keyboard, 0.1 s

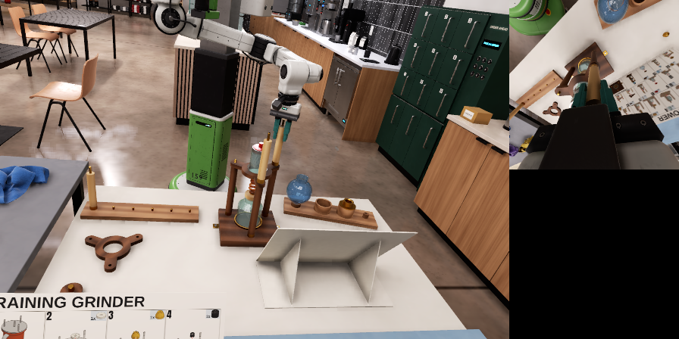R 158 443 1115, 0 100 0, 95 0 -30, 25. Base. Camera 818, 7 47 88, 99 -15 0

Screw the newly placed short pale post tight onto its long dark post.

> f1 e6 x25
